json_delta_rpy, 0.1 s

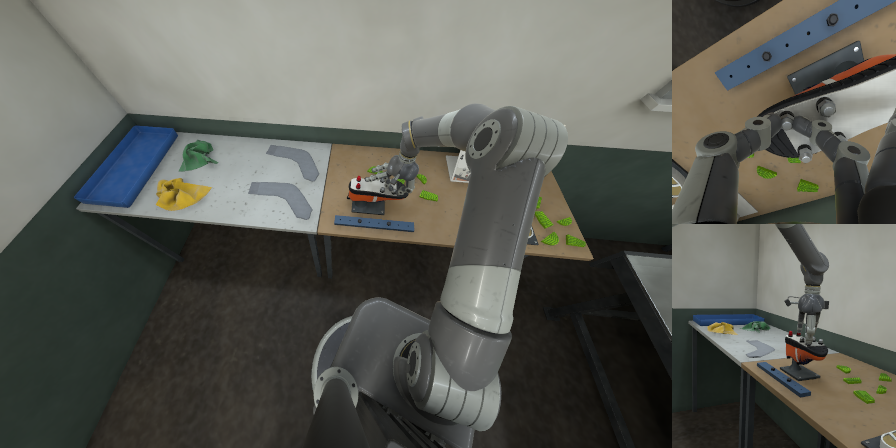R 651 235 176, 0 -1 -100, 15 99 -1, 11, tips 0 -15 175, 30 124 158, 0 20 177, -30 126 155. Camera -1 186 934, 44 23 -87, 45 -89 0

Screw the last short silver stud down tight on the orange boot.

{"arm": {"position": {"x": 0.2, "y": 0.5, "z": 0.0}, "rotation": {"roll": -0.5, "pitch": 0.0, "yaw": -12.1}, "grip": 0.00}}
